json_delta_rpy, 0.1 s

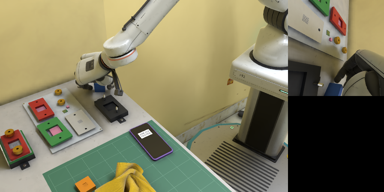R 537 -453 826, -52 -30 -80, 61 -79 -10, 33, tips 21 29 176, 21 105 178, 9 61 105, -14 57 93, -30 55 84. Camera 1086 258 1449, -60 -53 -60, -66 75 0

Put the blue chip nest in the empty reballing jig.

{"arm": {"position": {"x": -0.4, "y": -0.6, "z": 1.0}, "rotation": {"roll": 3.0, "pitch": -2.3, "yaw": -0.7}}}
